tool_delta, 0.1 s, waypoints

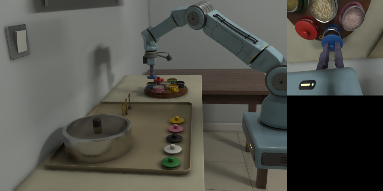R 25 355 1474, -1 100 -1, -7 -1 -100, 15. Base. Camera 457, -2 30 95, 100 5 0

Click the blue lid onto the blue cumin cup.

R498497504501500500485 B500499500
